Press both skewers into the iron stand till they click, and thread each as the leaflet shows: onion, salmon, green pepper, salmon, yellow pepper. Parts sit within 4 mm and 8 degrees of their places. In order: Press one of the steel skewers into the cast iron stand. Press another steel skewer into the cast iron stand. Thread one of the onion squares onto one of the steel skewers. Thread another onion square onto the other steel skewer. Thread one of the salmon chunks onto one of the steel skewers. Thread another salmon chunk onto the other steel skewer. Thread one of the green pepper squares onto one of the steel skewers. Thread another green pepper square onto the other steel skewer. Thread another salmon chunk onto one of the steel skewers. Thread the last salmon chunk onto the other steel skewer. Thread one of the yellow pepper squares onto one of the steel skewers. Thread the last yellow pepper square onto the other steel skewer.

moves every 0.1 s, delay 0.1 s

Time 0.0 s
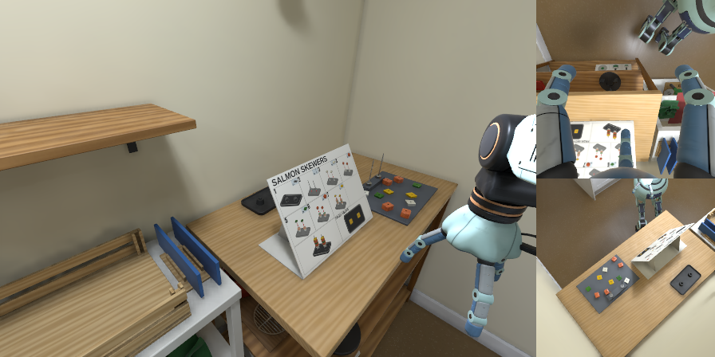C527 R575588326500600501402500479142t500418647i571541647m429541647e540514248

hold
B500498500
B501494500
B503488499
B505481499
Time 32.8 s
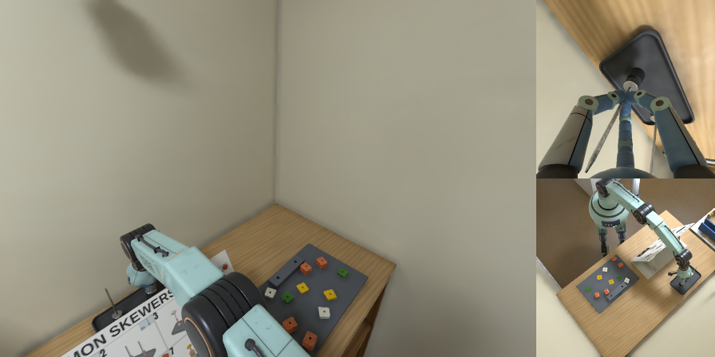C527 R398662386473592527471519406001t500490647i506504646m493503646e478589310

R500506501t500507497i497495498m508498496
R500500500t500508496i495494496m509497494
Rt500509495i493494495m510496493
hold
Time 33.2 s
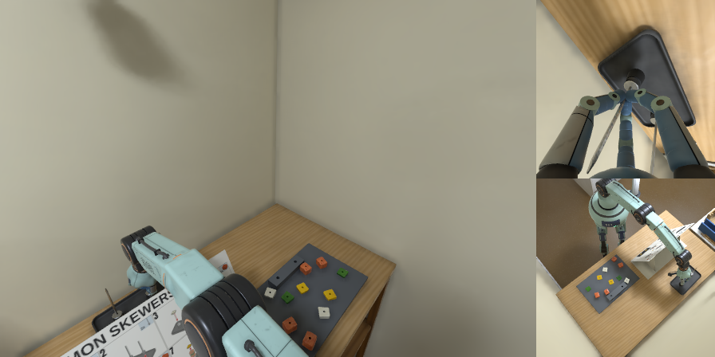C527 R398663386473592527471519406001t500491647i508504647m494505646e477590311

hold
hold
hold
R500502501
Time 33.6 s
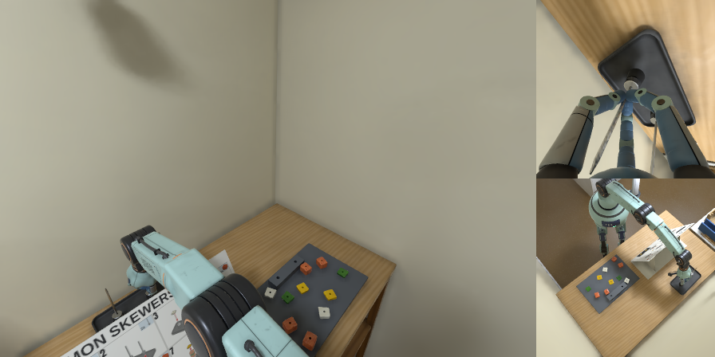C527 R398664386473592527471519406001t500492647i508504646m495505645e478590310

R500505500
R500511500
R500518500t500501499i497499499m500497500
R500523500i495499500m500496501
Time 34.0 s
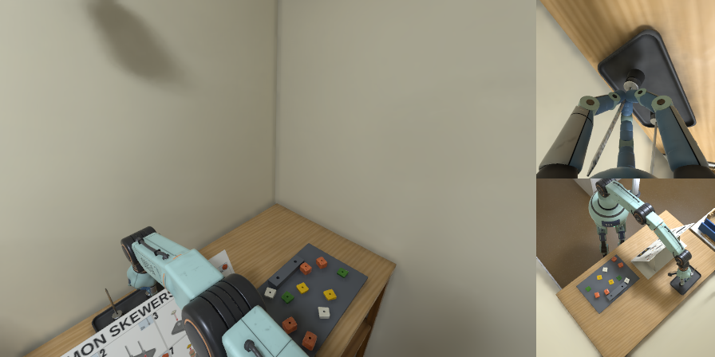C527 R398664386472592527471519406000t500491647i507503645m494505645e477590311

R499524501t500503498i496500501m501494500
R499514501t500506497i496500501m503492499
R499513502t500508497m504492498
R499508502t500511496i497502502m506492497
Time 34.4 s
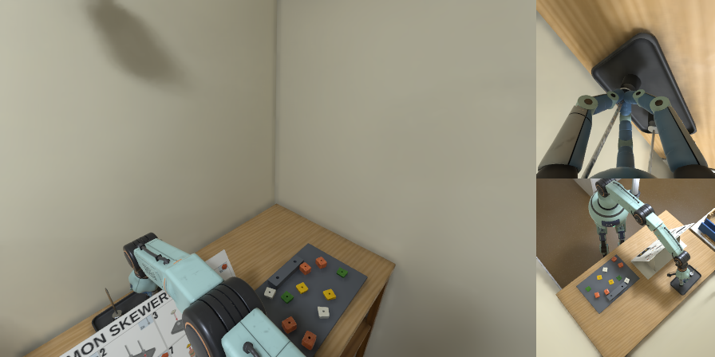C527 R398669386472592528471519406000t500489647i505502645m493503647e476592312

R499503502
R498498502
R498494502t500503498i502500498m503499496
R498494501t500504497i505501499m502500497
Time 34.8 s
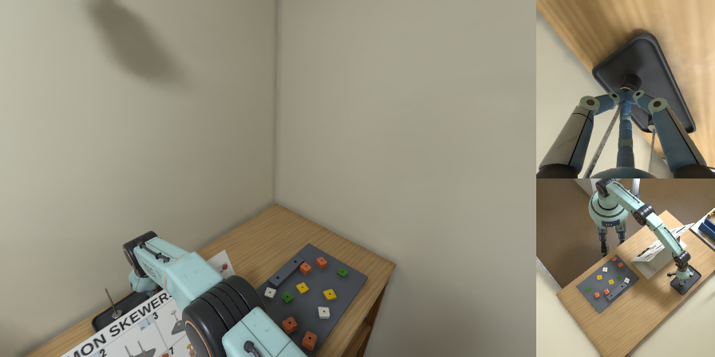C527 R398668386473592527471519406000t500491648i505504648m493504648e477591311

Rt500505495i507500499m500499497
Rt500506495i502497497m503497496
Rt500506495i496495495m504495495
Rt500505497i496498498m504495497
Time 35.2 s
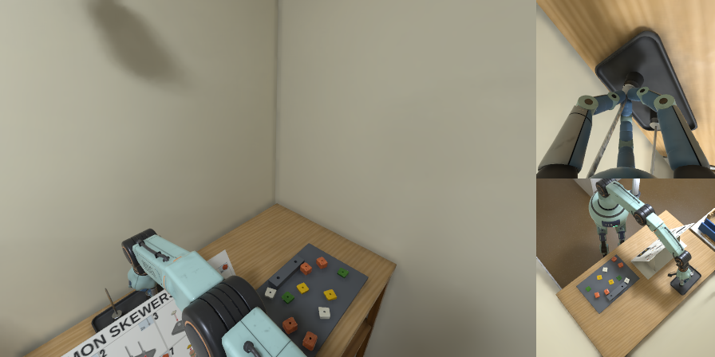C527 R398666386473592527471519406004t500491646i512504646m493505645e478591310

Rt500501500i499501501m501499500
Rt500499501i502503502m499502501
Rt500497501i504504502m497503501
Rt500495500i506504501m495503501
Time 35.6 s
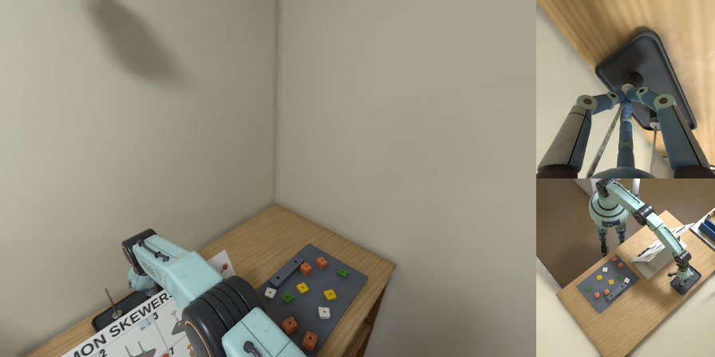C527 R398666386472592527471519406005t500490646i511505646m492505645e477591311

Rt500482500i514509501m485508501
Rt500479500i515510500m482510501
Rt500484500
Rm491504500
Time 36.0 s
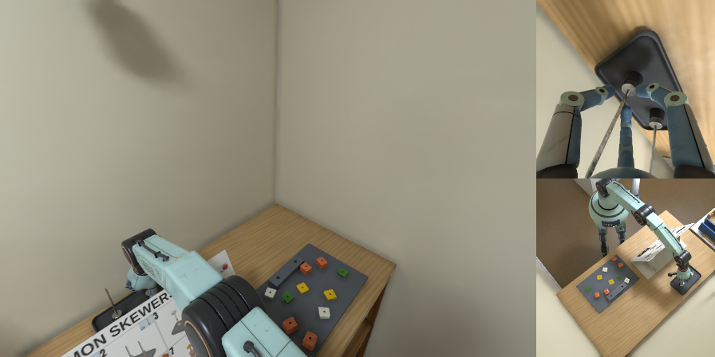C527 R398666386473592527471519406039t500471647i524513647m478514647e478591311

hold
R500498500
R500488500
R500475500
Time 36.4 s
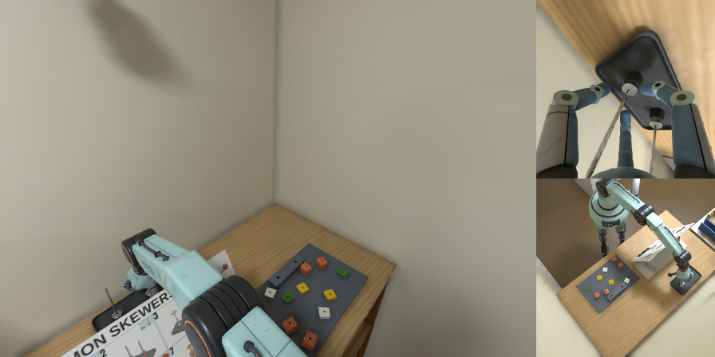C527 R398665386473592527471519406049t500467647i529516647m472516646e478591310

R500462500499501502500
R501454500499503504500
R502450501498505504500
R505449503497506505500
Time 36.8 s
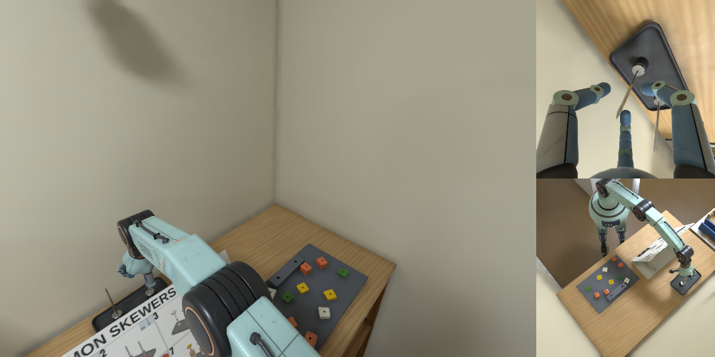C527 R398648386470591527467517407049t500467647i529516647m472516646e479582310

R520462510496506504500
R536476518495506503500
R545488523494507502500
R547495524494506500500
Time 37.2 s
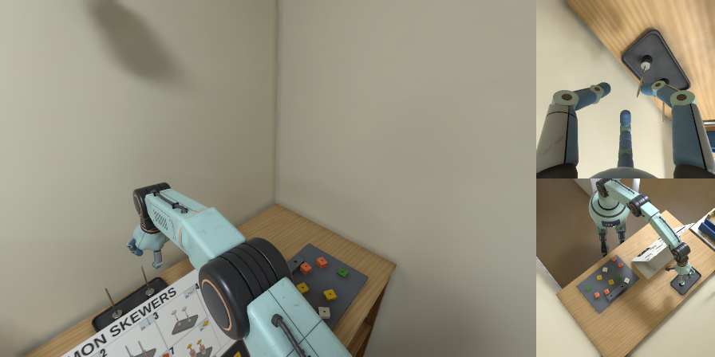C527 R409633391467591524458509410049t500467647i529516647m472516646e486571311

R548499524494506500500
R547499523494506500500
R548498523494506499500
R548498523494506499500
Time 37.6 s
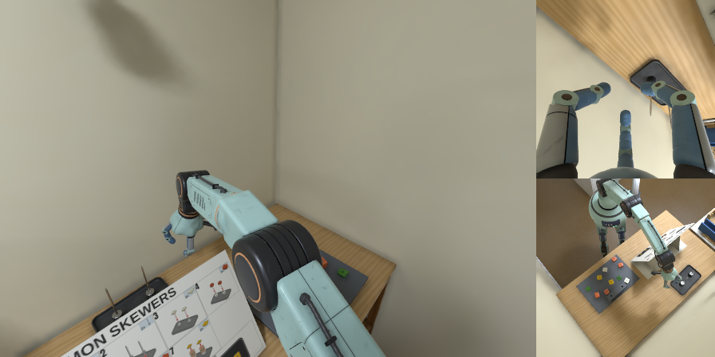C527 R430632402469593519450501414049t500467647i529516647m472516646e497567317

R549501519494507499500
R550504514493507499500
R551507506491507498500
R552511498489506497500
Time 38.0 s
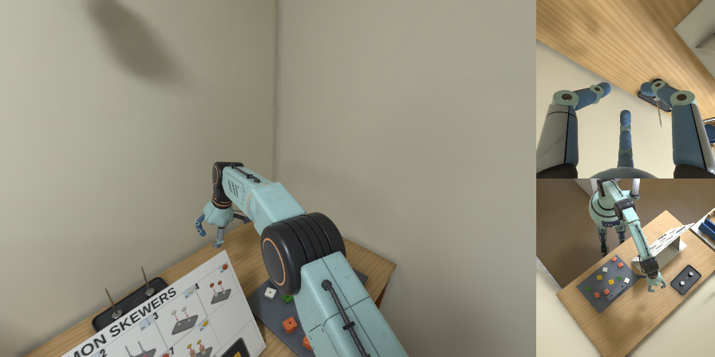C527 R452633409471595513441493420049t500467647i529516647m472516646e506567323

R550513490489506497500
R546515484489506496500
R545518479488506495500
R545519478488506495500
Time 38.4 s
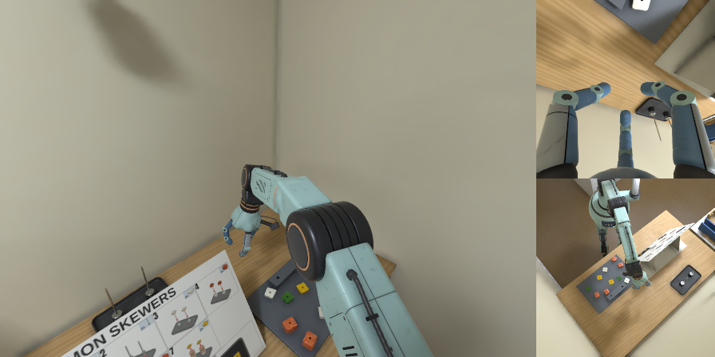C527 R473640403477597499433483428049t500467647i529516647m472516646e516562324

R545519478488506495500
R545519478488505495500
R544519477488505494500
R544518478488505494500
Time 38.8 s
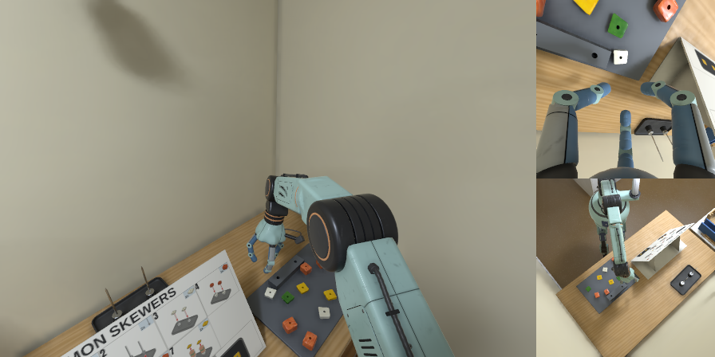C527 R493648393483597484426476437049t500467647i529516647m472516646e524558324

R544519478488506494500
R545520478488506493500
R545519477488505493500
R543519478489505493500
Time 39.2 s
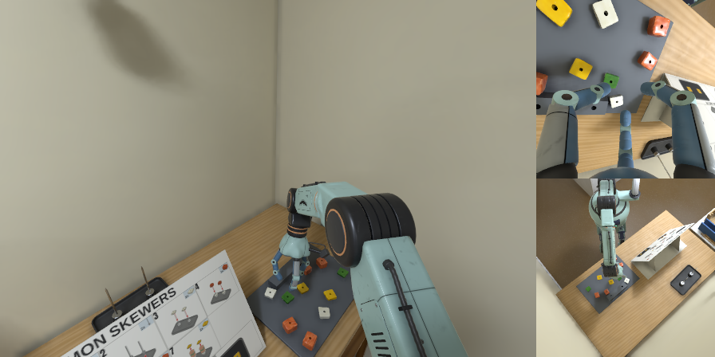C527 R513656383489594468418473449049t500467647i529516647m472516646e531559326

R544519478489505493500
R542518479489504493500
R535515482491504494500
R525511488494503495500
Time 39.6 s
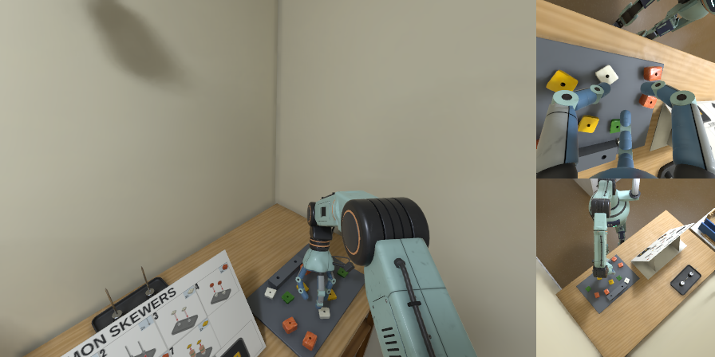C527 R532664373495589454413474459049t500467647i529516647m472516646e538562328

R513506494
R504502498499500499500
hold
hold
hold
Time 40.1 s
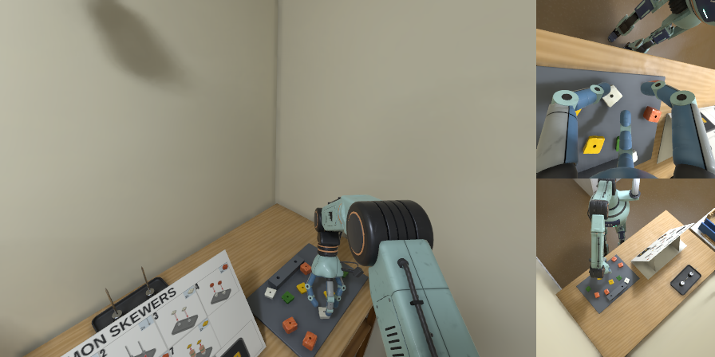C527 R537666371497587451411475462049t500467647i529516647m472516646e541564330

R500502500500499500500
R500505500
R500506501500499500500
R500506501500498500500
R501506500
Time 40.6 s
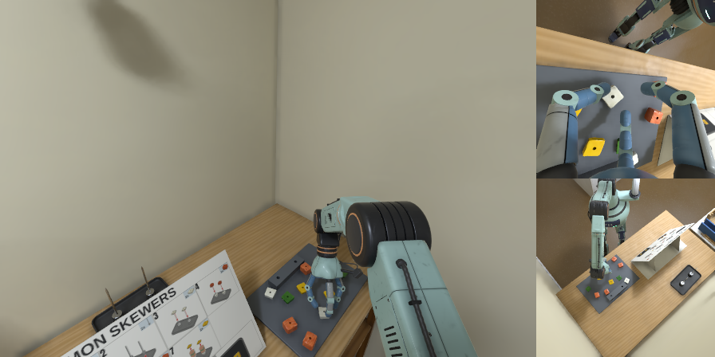C527 R537668371498587450411475461049t500467647i529516647m472516646e540565330

R501505500
R500505500
R500506500
R500506500
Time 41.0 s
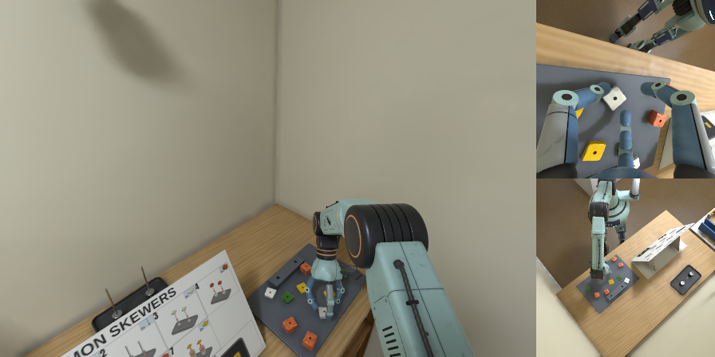C527 R537671371498587450412475460049t500467647i529516647m472516646e540566331

R500506500
R500506500
R500506500
R500505500
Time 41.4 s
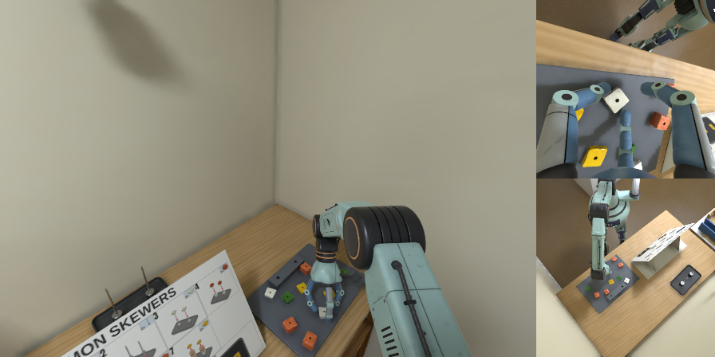C527 R537673371498587450412475460049t500467647i529516647m472516646e540568332

R500505500
R500506500
R500499500
R499499500
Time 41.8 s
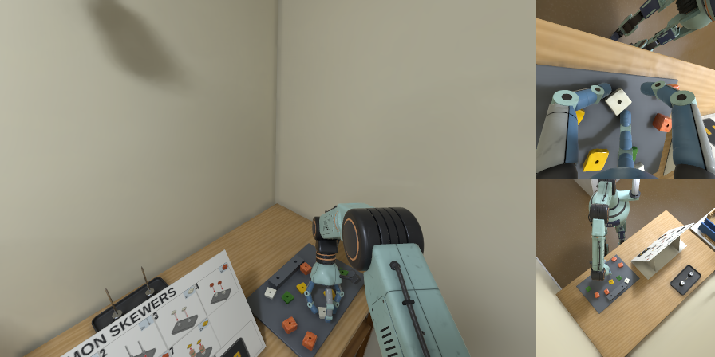C527 R537675372499587451412476460048t500469646i529516647m473516646e540569333

hold
hold
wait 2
Rt500510500i490495500m509495500
R500501500t500502500i496498499m503498500
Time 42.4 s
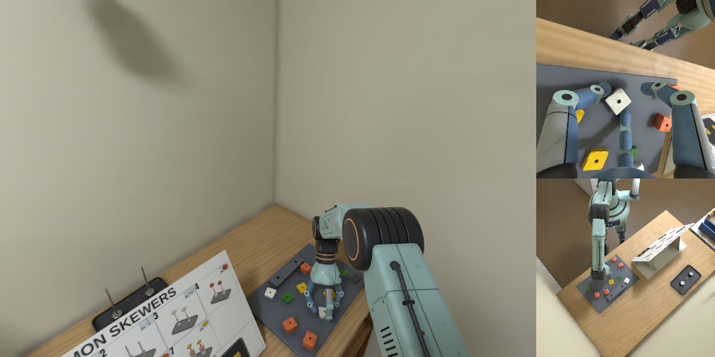C527 R537674371498587451412475460049t500468646i529516647m472516646e540569332

Rt500506499i492496498m507496498
R500499500t500505498i493496497m507496497
R500489500
R499477500
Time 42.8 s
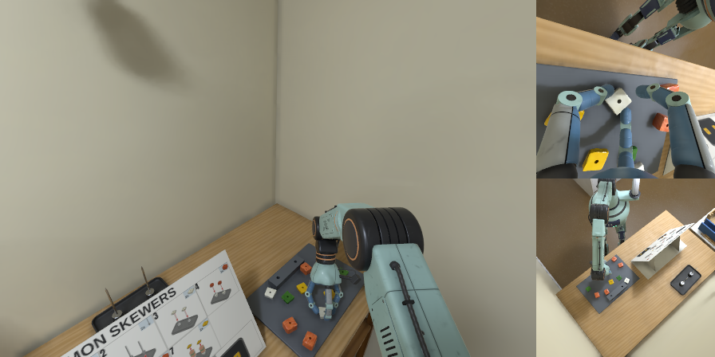C527 R537675371498587450412475460034t500473646i520512645m478513646e540569332

R492469504502503499500t500505499m504495499
R482469508504507498500
R473473513505511497500
R467478516506514497500
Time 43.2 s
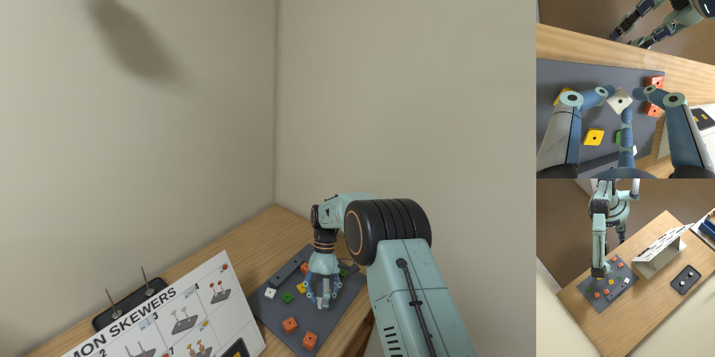C527 R533663373497588453410478463030t500474646i517510644m479514646e539562329

R465481517506515497500
R465480517507515498500m504493498
R465481516507515498500
R465480516506516499500
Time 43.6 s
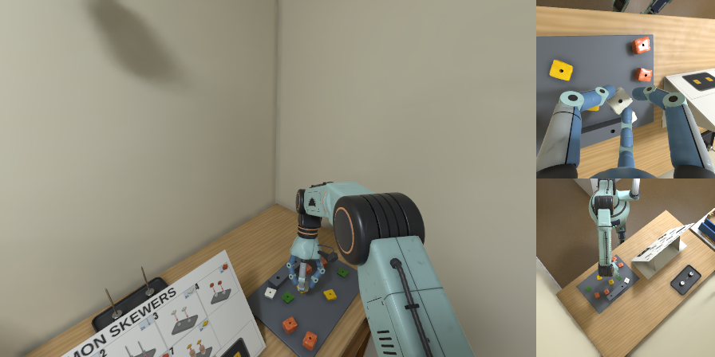C527 R518654380492593463403485482030t500474646i517510644m479514646e533558326

R464481517506516499500
R465481517506516499500
R465480517506516500500
R465480517506516501500
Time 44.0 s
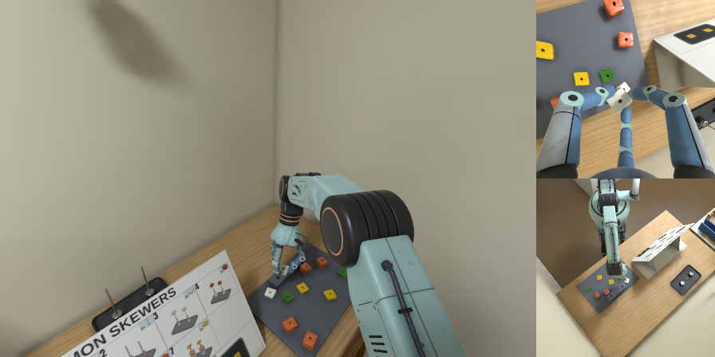C527 R503645388487596475401488505030t500474646i517510644m479513646e528556324

R465481517505516501500
R464481517505516501500
R465481517505516502500
R464481517505516502500
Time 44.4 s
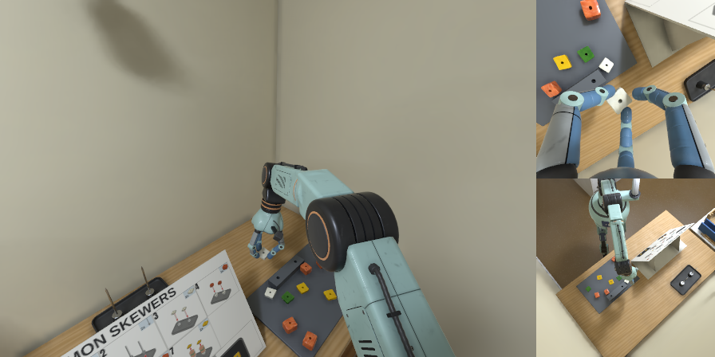C527 R487636396482597486405486528030t500474646i517510644m479513646e522557323

R465482516505516503500
R464482514504516503500
R463485510503516503500
R461488507503516503500
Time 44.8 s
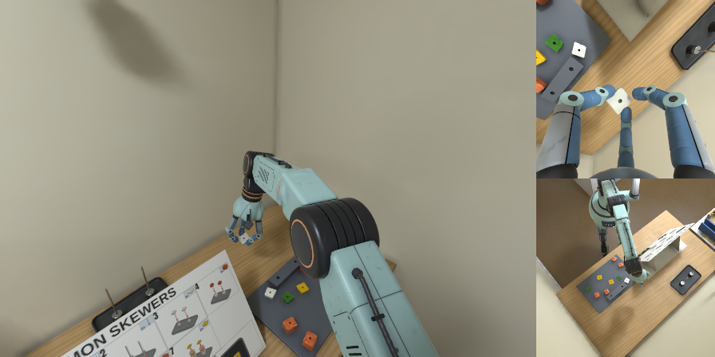C527 R471628403476597497415480549030t500474646i517510644m479513646e516561323

R459491502502517504500
R459495496501517504500
R458498490501517503500
R456502485500518503500
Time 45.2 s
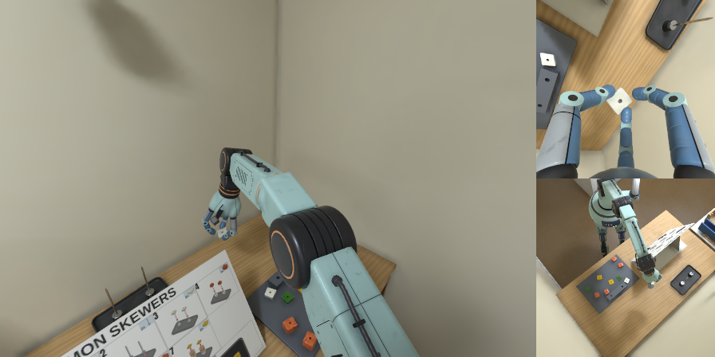C527 R454624404472596506431475568030t500474646i517510644m479513646e509563322

R455505480498518503500
R456507478498517503500
R455508477498517503500t500505498m503493498
R455508477498517504500
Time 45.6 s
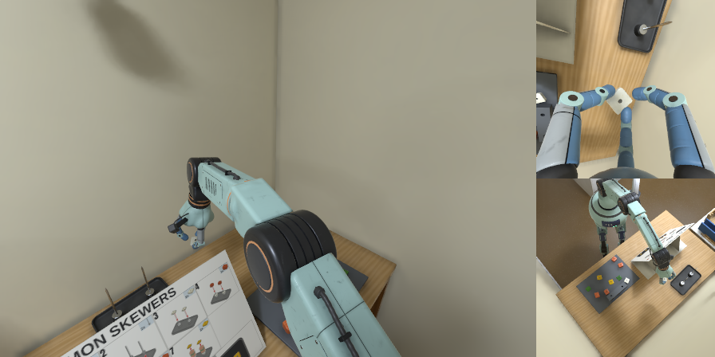C527 R434626396471595512452475584030t500474646i517510644m479513646e500562316

R455508477498517504500
R455508477498517505500
R457508478499517505500
R458508477500517506500
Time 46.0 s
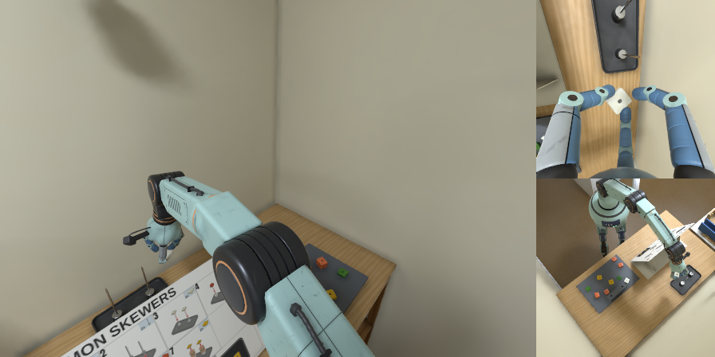C527 R414629386469594517477476594031t500474646i517510644m478513646e491564310

R458508478501516507500
R458507478501515507500
R458508478501515507500
R460507479501515507500
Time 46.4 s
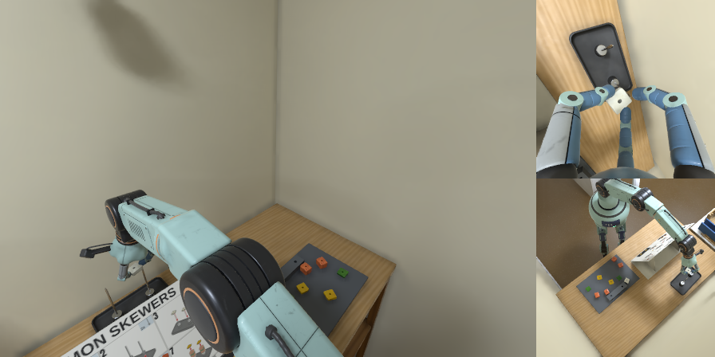C527 R395633376466591525503475597031t500474646i517510644m478512646e482566304

R467506483501512507500
R477505488501509505500
R488502494500505503500
R496501498
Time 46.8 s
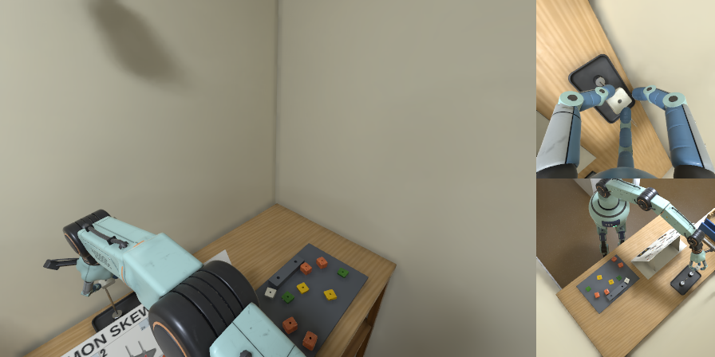C527 R381635369463587533523475594031t500474646i517510644m478512646e475571299

hold
hold
R501504499
R502510498
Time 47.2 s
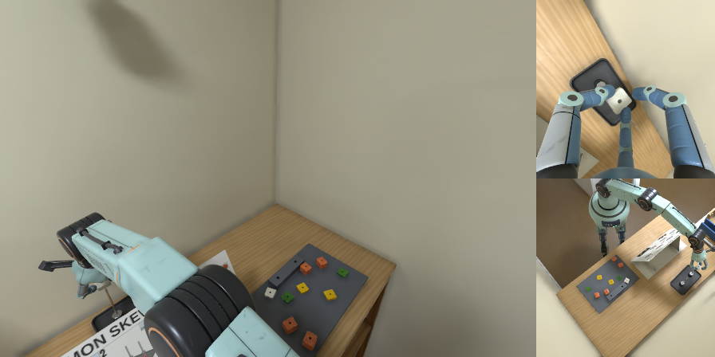C527 R380636368463587533525475594031t500474646i517510644m478512646e474572298

R502515499
R501520500
R500530500
R500538500
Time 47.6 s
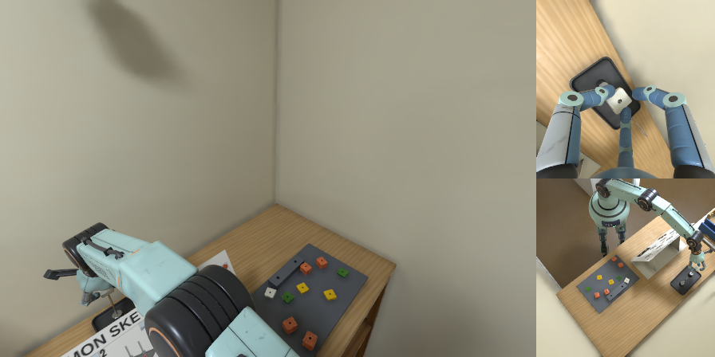C527 R381644368463587533525475594031t500474646i517510644m478512646e474572298

R500539500
R500536500
R501526500
R501516500
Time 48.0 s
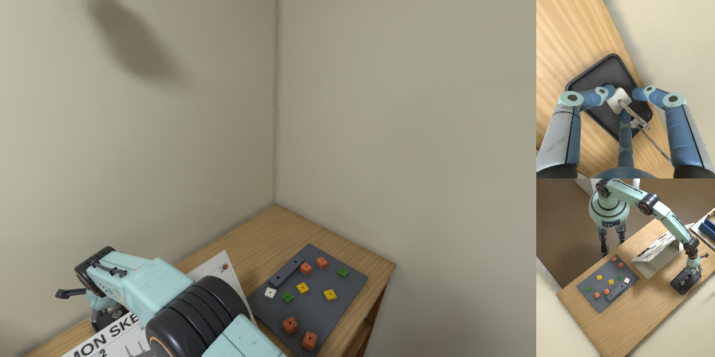C527 R381660368463587533525475594031t500474646i517510644m478512646e472579300

R500507500
R500502500500499500500
hold
hold
